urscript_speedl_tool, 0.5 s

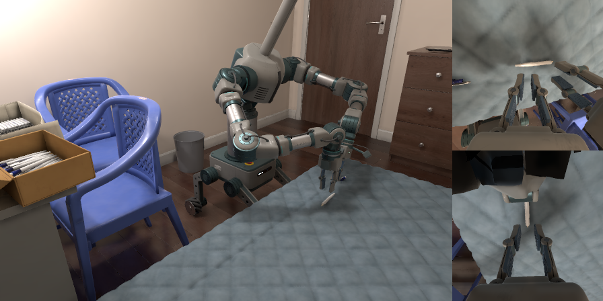R 378 621 1055, 0 100 -2, 75 -1 -66, 26. L 431 615 1117, -23 94 -27, -62 -35 -70, 13. Base. Camera 691, -1 40 92, 100 2 0

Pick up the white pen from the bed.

speedl(in_tool([0.010, -0.003, 0.092, 0.01, 0.00, 0.02]), a=5) # right
rq_move(186) # right
speedl(in_tool([0.002, -0.018, 0.090, 0.00, 0.00, 0.00]), a=5) # left
rq_move(255) # left
set_base([0.000, 0.000, 0.000])
